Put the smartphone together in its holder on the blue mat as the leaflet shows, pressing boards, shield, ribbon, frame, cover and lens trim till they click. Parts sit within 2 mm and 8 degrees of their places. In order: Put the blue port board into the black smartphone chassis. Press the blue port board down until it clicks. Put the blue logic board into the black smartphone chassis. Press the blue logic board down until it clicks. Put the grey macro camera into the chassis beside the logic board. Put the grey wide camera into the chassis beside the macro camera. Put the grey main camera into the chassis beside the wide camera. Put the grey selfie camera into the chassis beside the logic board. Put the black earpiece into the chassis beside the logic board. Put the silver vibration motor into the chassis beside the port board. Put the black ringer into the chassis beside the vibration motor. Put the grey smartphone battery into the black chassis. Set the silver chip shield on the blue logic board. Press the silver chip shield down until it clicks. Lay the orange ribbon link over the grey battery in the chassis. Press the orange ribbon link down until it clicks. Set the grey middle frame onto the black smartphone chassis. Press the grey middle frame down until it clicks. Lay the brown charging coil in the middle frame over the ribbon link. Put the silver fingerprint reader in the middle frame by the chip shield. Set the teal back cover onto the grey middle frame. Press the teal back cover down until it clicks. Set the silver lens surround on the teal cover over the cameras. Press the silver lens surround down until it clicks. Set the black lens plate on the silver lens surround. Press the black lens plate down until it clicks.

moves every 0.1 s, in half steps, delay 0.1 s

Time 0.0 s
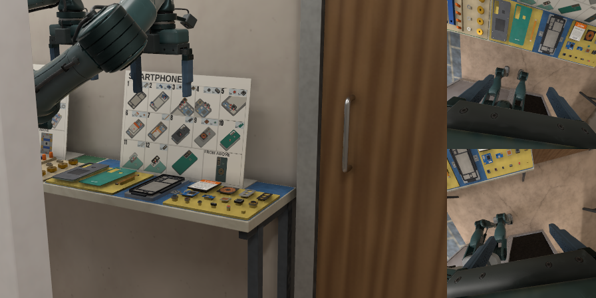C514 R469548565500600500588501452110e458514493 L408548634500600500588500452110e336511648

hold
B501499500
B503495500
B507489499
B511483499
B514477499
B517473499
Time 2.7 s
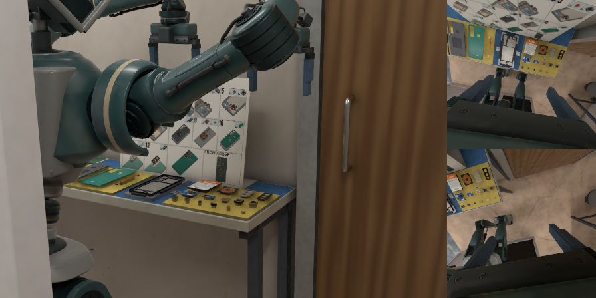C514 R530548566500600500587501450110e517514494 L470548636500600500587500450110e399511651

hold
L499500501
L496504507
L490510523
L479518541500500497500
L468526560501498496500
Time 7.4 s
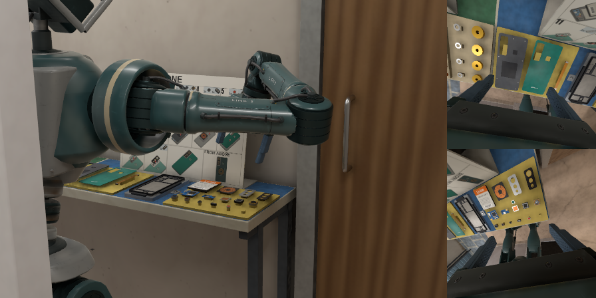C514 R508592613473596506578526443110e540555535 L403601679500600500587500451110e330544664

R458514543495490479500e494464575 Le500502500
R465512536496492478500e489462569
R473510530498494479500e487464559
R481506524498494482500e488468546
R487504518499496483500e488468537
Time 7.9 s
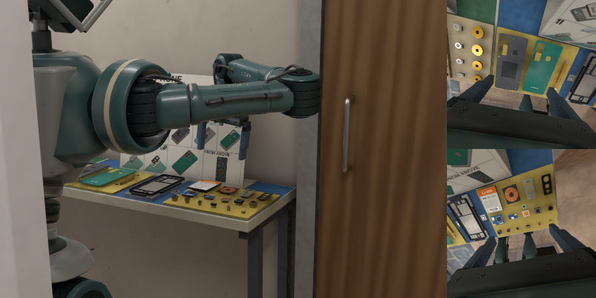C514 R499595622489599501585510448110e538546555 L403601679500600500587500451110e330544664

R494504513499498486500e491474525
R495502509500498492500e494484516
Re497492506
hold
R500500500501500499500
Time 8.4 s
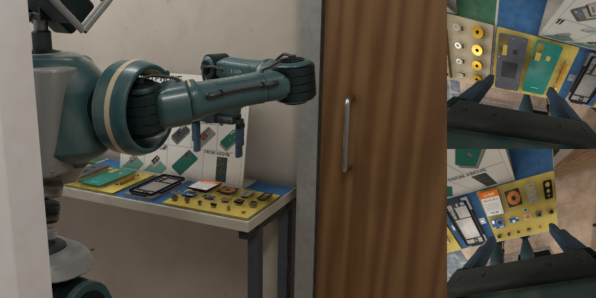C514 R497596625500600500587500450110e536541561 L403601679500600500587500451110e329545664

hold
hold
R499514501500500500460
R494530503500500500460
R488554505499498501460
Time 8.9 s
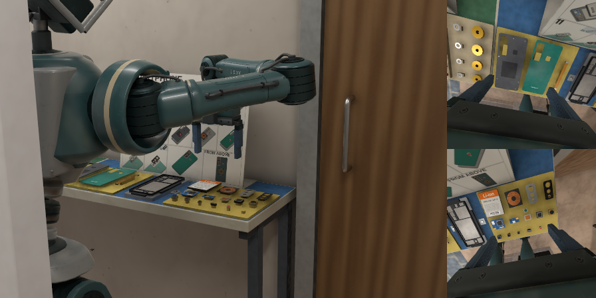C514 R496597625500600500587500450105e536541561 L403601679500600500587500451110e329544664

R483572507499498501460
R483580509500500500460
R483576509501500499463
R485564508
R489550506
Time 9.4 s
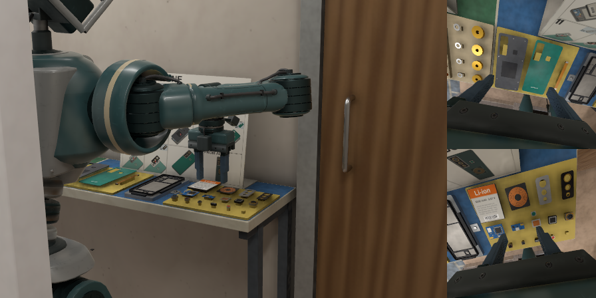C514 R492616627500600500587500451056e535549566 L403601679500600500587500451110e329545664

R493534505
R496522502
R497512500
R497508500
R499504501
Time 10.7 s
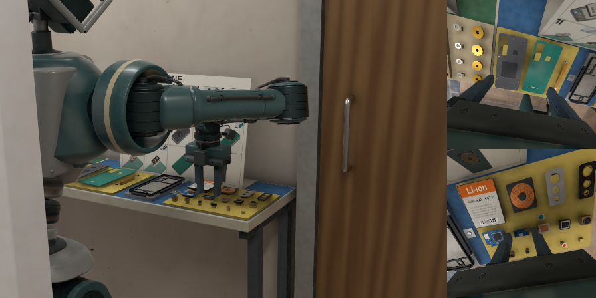C514 R491624628500600500587500451041e534553568 L403601679500600500587500451110e329545664

R500510500500500500500
R500504500
R500502500
hold
R500500500500500500497
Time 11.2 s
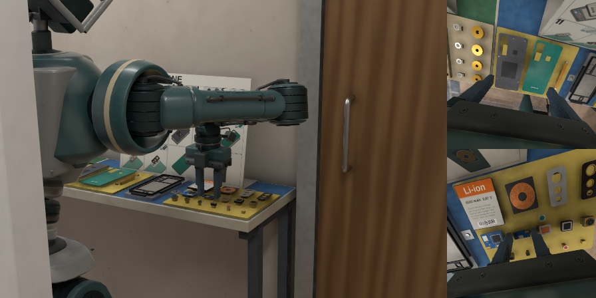C514 R491625628500600500587500451038e534554569 L403601679500600500587500451110e329545664

hold
R500500500500500500497
hold
R500500500500500500497
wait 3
R497494500
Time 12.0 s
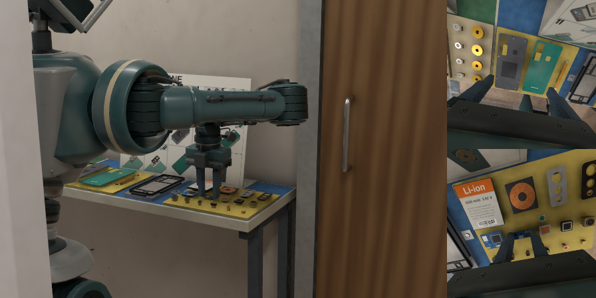C514 R491625628500600500587500451033e534554569 L403601679500600500587500451110e329545664

R493486502
R478474507e494482516
R460470512
R434478519
R418492523
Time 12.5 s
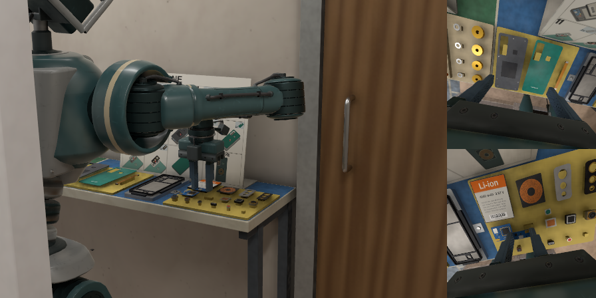C514 R485620630500600500587500451033e532551572 L403601679500600500587500451110e329545664

R409498526
R409500526
R409500526
R411500524
R418500523
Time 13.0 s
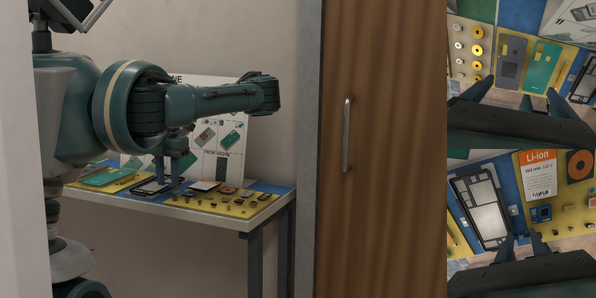C514 R461620637500600500587500451033e521553589 L403601679500600500587500451110e329545664

R429502519
R444504517
R457508512
R471508509
R481510507
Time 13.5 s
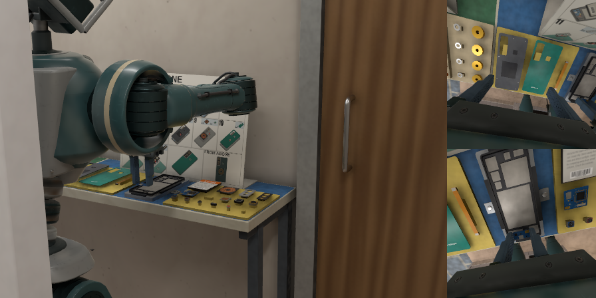C514 R446621641500600500587500451033e509554600 L403601679500600500587500451110e330545664

R489508503
R493508502
R496506502
hold
hold
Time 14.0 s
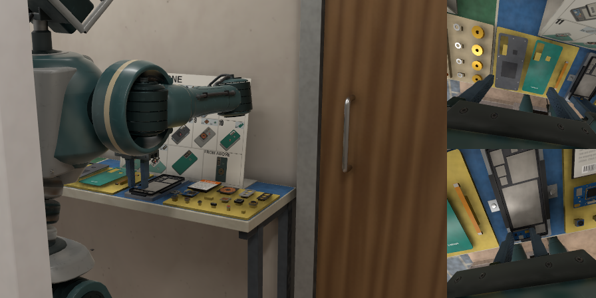C514 R443623642500600500587500451033e506556601 L403601679500600500587500451110e329545664

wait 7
R499500499
hold
hold
hold
hold
hold
R500504500
R500508500
R500508500
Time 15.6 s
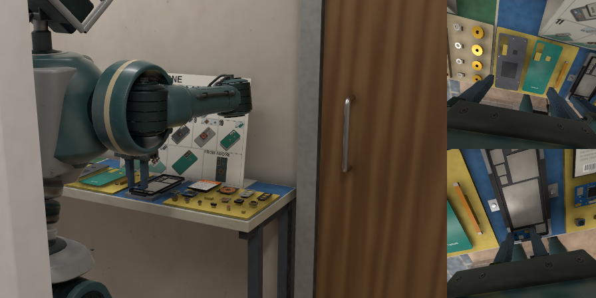C514 R443623641500600500587500451033e506556602 L403601679500600500587500451110e329545664

R500504500500500500504
hold
hold
R500496500
R500490500
R500488500
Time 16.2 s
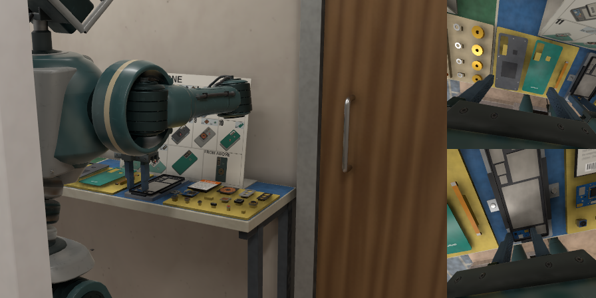C514 R443624641500600500587500451037e506556602 L403601679500600500587500451110e329545664

R500492500
hold
hold
hold
R500502500500500500474
R500506500
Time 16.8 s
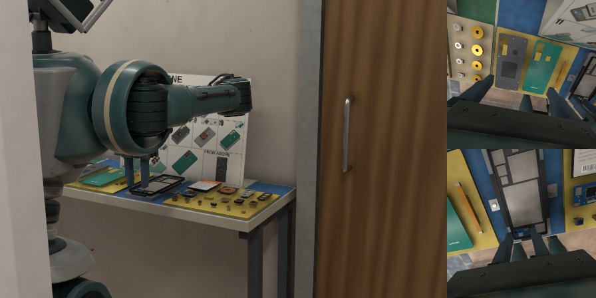C514 R443622641500600500587500451037e506555602 L403601679500600500587500451110e329545664

R500508500
R500508500
R500506500
R500506500
R500508500
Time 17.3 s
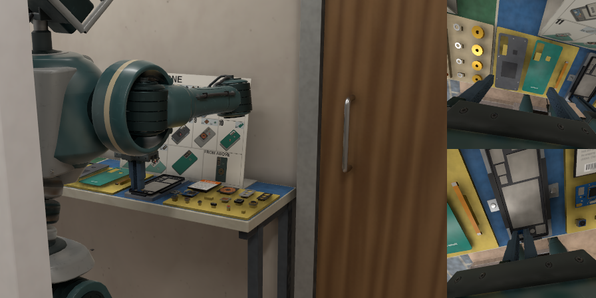C514 R443624641500600500587500451011e506556601 L403601679500600500587500451110e329545664

R500512500
R500514500
R501520499
R501522499
R501524499
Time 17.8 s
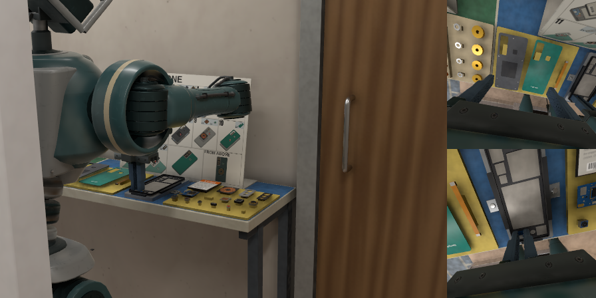C514 R443625641500600500587500451011e506557601 L403601678500600500587500451110e329544664

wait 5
R500516500
R500508500
R500498500
R504488498500500500540
R527474494500500500540
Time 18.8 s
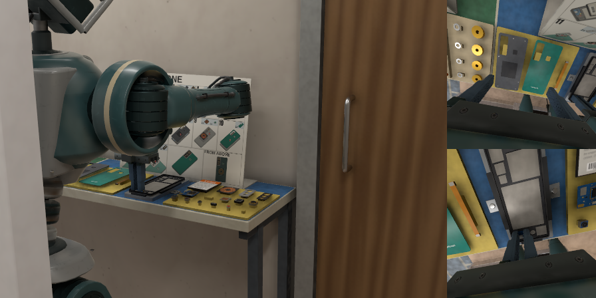C514 R443625641500600500587500451011e506557602 L403601679500600500587500451110e329545664

R555470490500500500537
R581480487
R598494484
R597502482e562488440
R586508486
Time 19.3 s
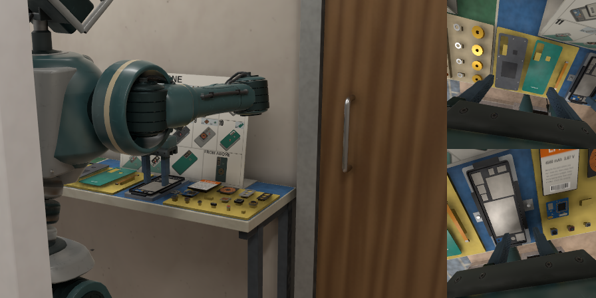C514 R458620639500600500587500451051e517553593 L403601679500600500587500451110e329545664

R566510490
R552512490
R536512492
R525512496
R514510499500500500500
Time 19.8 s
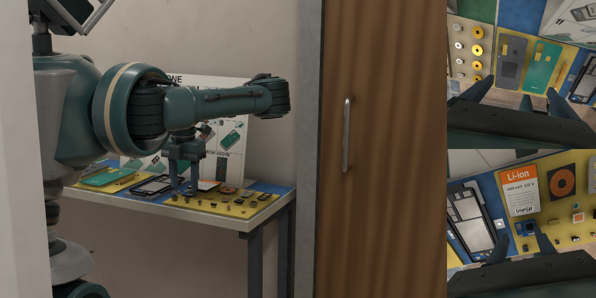C514 R475622636500600500587500451052e526553582 L403601679500600500587500451110e329545664

R508508500
hold
R501504499
hold
hold
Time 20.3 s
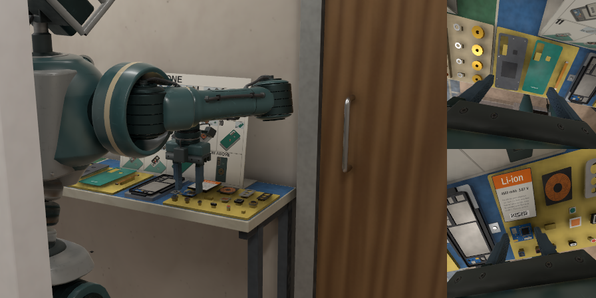C514 R477624636500600500587500451052e527554581 L403601679500600500587500451110e329545664

hold
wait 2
R500504500500500500497
R500508500
hold
R500504500
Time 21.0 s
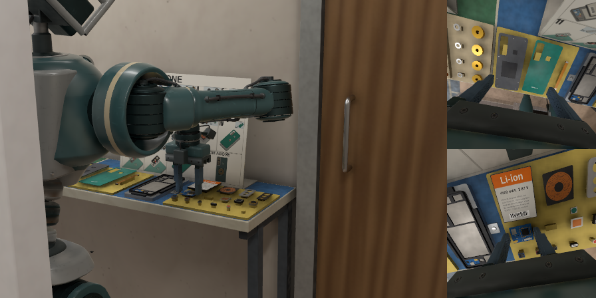C514 R477625636500600500587500451049e527554581 L403601679500600500587500451110e329545664

hold
R500502500500500500497
hold
R500500500500500500497
hold
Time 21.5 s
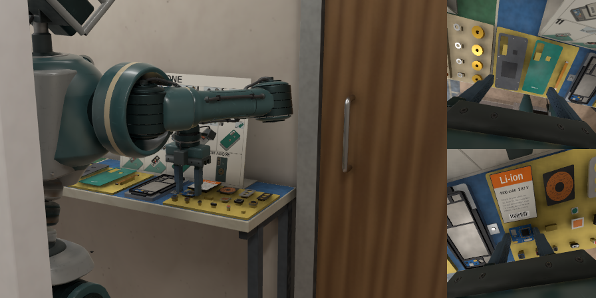C514 R477626636500600500587500451046e527555581 L403601679500600500587500451110e329545664

R500500500500500500497
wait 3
R500492503
R496484510
R483474533
R469470558
R457480580
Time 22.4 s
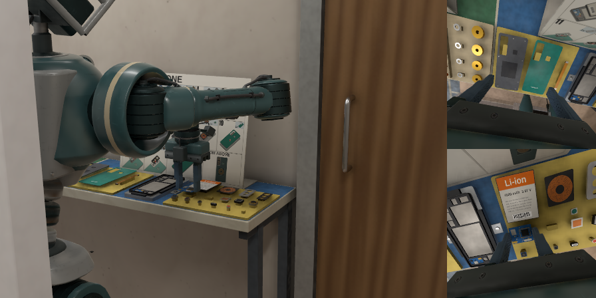C514 R476623638500600500587500451044e525553583 L403601679500600500587500451110e329545664

R455494586500502500500
R459506576
R466510561
R478512542
R484510529
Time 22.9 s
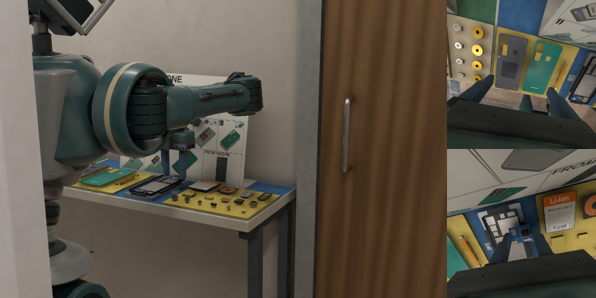C514 R466621657500600499587500450044e510554598 L403601679500600500587500451110e329545664

R491510519
R495508512
R497506506
R500504503
hold
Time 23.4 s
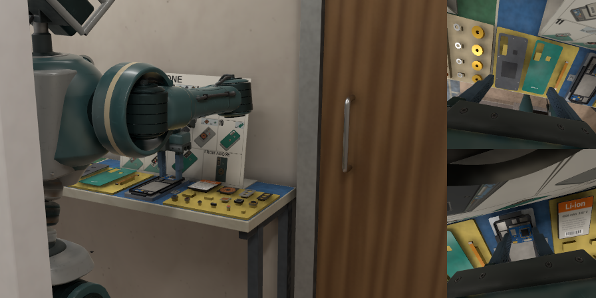C514 R463623662500600500587500450044e506556601 L403601679500600500587500451110e329545664

hold
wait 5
R500502500
R500504500500500500504
hold
R500500500
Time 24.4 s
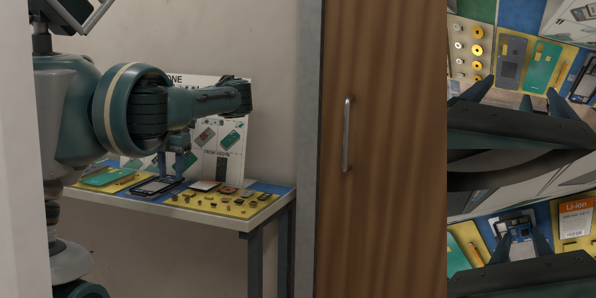C514 R463624662500600500587500450048e506556601 L403601679500600500587500451110e329545664

R500494500
R500488500
R500488500
hold
R500498500
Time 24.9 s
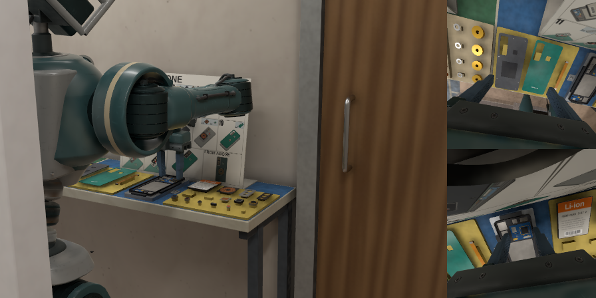C514 R463622662500600500587500450048e506555601 L403601679500600500587500451110e329545664

hold
hold
R500502500500500500467
R500506500
R500508500
R500508500
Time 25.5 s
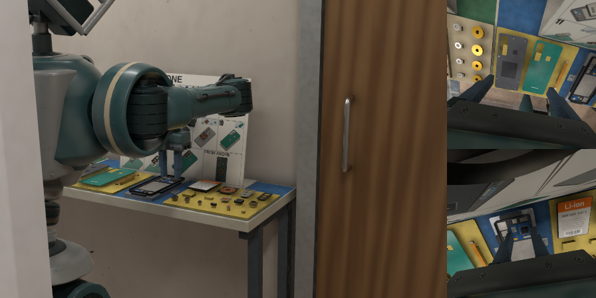C514 R463622662500600500587500450035e506555601 L403601679500600500587500451110e329545664

R500506500
R500508500
R500510500
R500512500
R500514500
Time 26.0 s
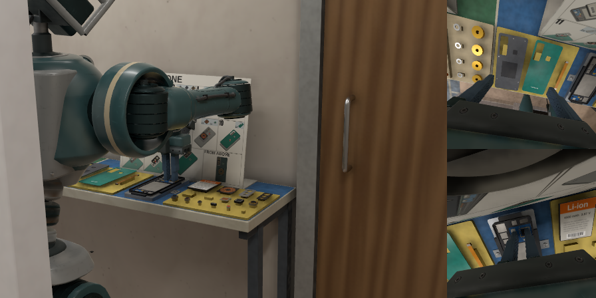C514 R463625662500600500587500450015e506557601 L403601679500600500587500451110e329545664

R500518500
R500522500
R500524500
hold
hold
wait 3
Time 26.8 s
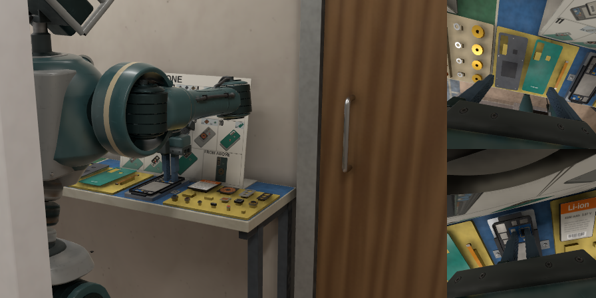C514 R463625662500600500587500450015e506557602 L403601678500600500587500451110e329545664

R500514500
R500506500
R500496500
R501486496500500500505
R507474477
R516470452
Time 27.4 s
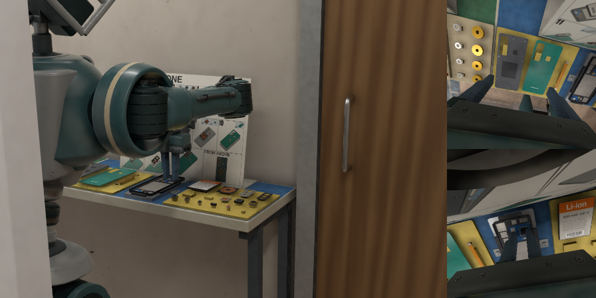C514 R463623662500600500587500450020e506556601 L403601679500600500587500451110e329545664

R526480426
R531494412
R533502403
R532500402
R529500411499498501500
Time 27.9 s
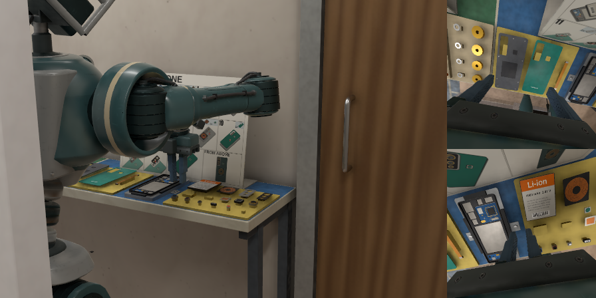C514 R471620641500600500587500450020e521553589 L403601679500600500587500451110e329545664

R524502422
R521504438e530490455
R516506452499500499500e520492466
R511508470
R506510478
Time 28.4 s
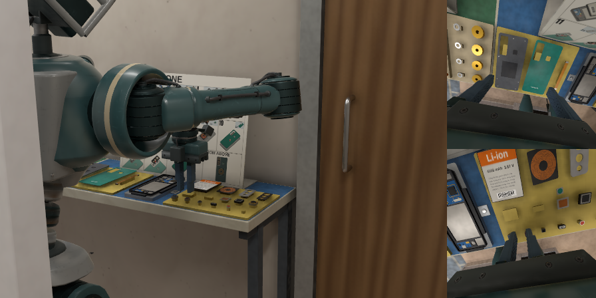C514 R476620625500600500587501451020e531551575 L403601679500600500587500451110e329546664

R505510486
R502508491
R501506496
R501504499
hold
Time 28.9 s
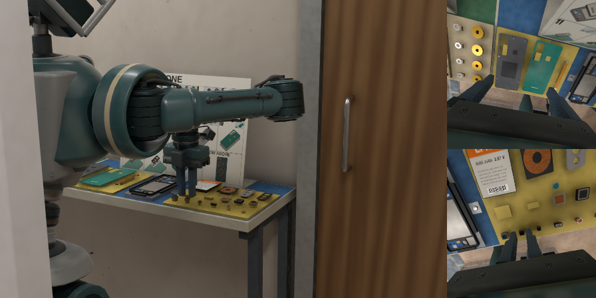C514 R477622622500600500587500451020e532552572 L403601679500600500587500451110e329546664

hold
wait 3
R500504500500500500497
R500510500
hold
R500504500
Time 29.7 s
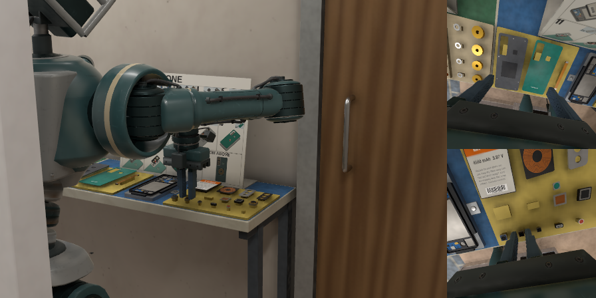C514 R477624621500600500587500451017e532553572 L403601679500600500587500451110e329546664

hold
R500502500500500500497
hold
R500500500500500500497
hold
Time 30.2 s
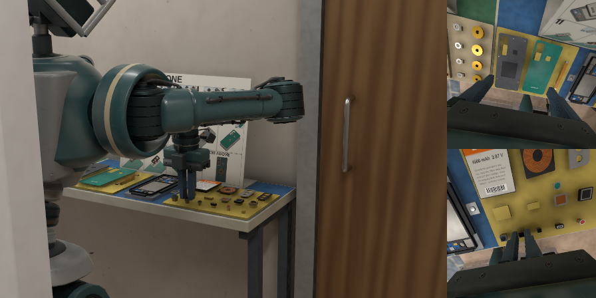C514 R477624622500600500587500451011e532553572 L403601679500600500587500451110e329546664

R500500500500500500497
R500500500
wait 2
R499492501
R497484506
R488476522
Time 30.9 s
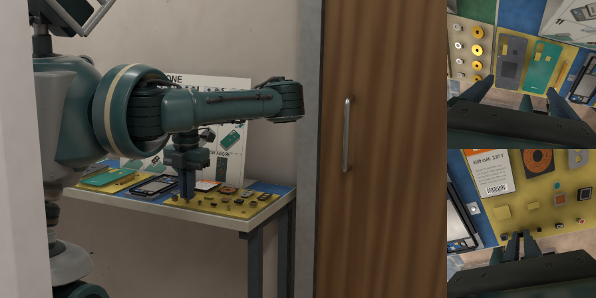C514 R477623622500600500587500451010e532553572 L403601679500600500587500451110e329546664

R479472538
R468478560
R460492574
R456500582
R456500582
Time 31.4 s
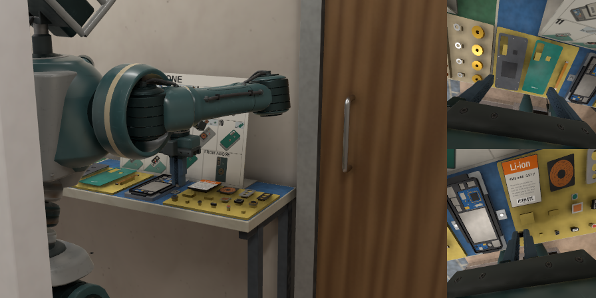C514 R470619635500600500587500451010e526551583 L403601679500600500587500451110e329546664

R455500583
R456502582
R460508574501502501500
R466512564
R473514551
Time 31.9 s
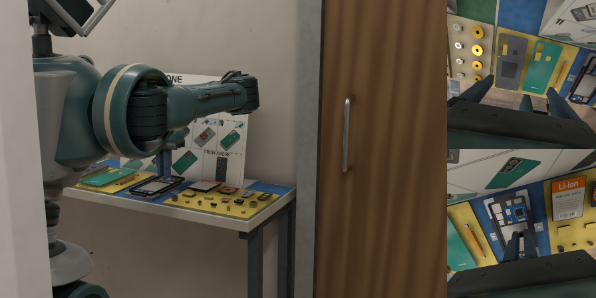C514 R459619656499600499587500450010e510554599 L403601679500600500587500451110e329546664

R479514541501500499500
R486512528
R491510519
R495508512
R496508507
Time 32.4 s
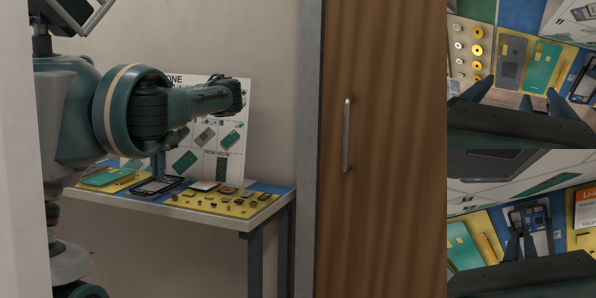C514 R454622663500600500587500450010e500556605 L403601679500600500587500451110e329546664

R499506504
hold
R500502500
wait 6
R500502500
R500504500500500500504
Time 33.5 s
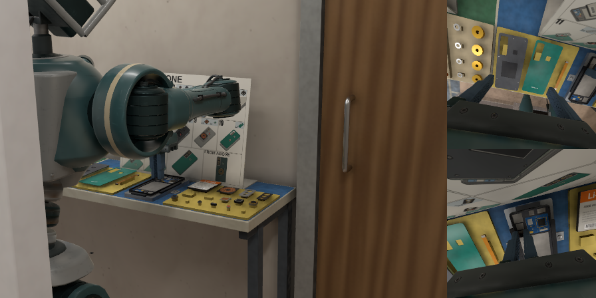C514 R454624664500600500587500450010e499557605 L403601679500600500587500451110e329546664

hold
hold
hold
R500500500
R500494500
R500490500
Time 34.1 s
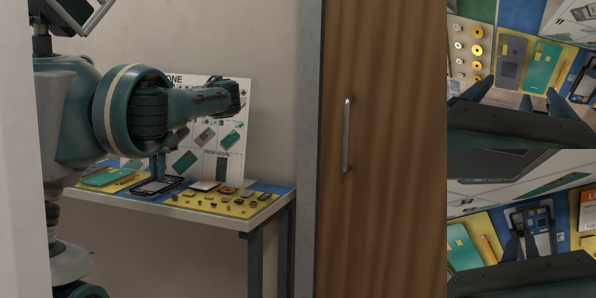C514 R454624664500600500587500450014e499557605 L403601679500600500587500451110e329546664

R500488500
hold
hold
hold
R501492499500500500508
R503486494
